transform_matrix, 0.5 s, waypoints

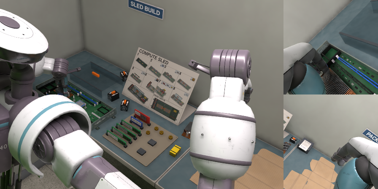R 429 -545 531, 0 0 -100, 100 0 0, 119, tips 21 -14 152, 30 130 154, 6 130 155. L 521 499 37, -1 0 -100, -33 -94 1, 59, tips 22 -4 153, 21 -112 154, 9 -55 81. Base. Camera -291 -811 1133, 61 52 -60, 66 -75 2
right matrix: 0.000 1.000 -0.002 0.429 1.000 0.000 -0.002 -0.545 -0.002 -0.002 -1.000 0.531; gripper: 0.119; thumb: 0.021 -0.014 0.152; index: 0.030 0.130 0.154; middle: 0.006 0.130 0.155
left matrix: 0.943 -0.332 -0.009 0.521 -0.332 -0.943 -0.002 0.499 -0.007 0.005 -1.000 0.037; gripper: 0.059; thumb: 0.022 -0.004 0.153; index: 0.021 -0.112 0.154; middle: 0.009 -0.055 0.081
base: 0.000 0.000 0.000

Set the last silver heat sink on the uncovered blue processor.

right matrix: 0.000 1.000 -0.002 0.429 1.000 0.000 -0.003 -0.545 -0.003 -0.002 -1.000 0.532
left matrix: 0.942 -0.336 -0.008 0.520 -0.336 -0.942 -0.003 0.496 -0.007 0.005 -1.000 0.062; gripper: 0.060; thumb: 0.021 -0.003 0.153; index: 0.021 -0.113 0.155; middle: 0.008 -0.055 0.092
